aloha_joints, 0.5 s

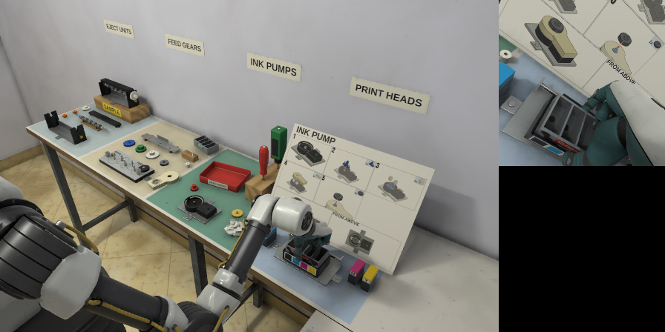R joints 27 27 94 23 -82 7, 556 -395 56, 0 0 -100, 100 -9 0, 39, tips 15 9 125, 15 84 126, 6 43 74, -10 40 66, -22 39 60. Torso joints 343. Base. Camera -116 -680 803, 68 48 -55, 56 -83 -2
[0.468, 0.472, 1.646, 0.406, -1.424, 0.114, 0.41, 0.015, 0.009, 0.125, 0.015, 0.084, 0.126, 0.006, 0.043, 0.074, -0.010, 0.040, 0.066, -0.022, 0.039, 0.060, 0.343, 0.000, 0.000, 0.000]

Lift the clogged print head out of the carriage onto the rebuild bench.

[0.468, 0.472, 1.646, 0.406, -1.424, 0.114, 0.17, 0.018, 0.051, 0.114, 0.020, 0.040, 0.113, 0.006, 0.043, 0.071, -0.010, 0.040, 0.063, -0.021, 0.039, 0.058, 0.343, 0.000, 0.000, 0.000]
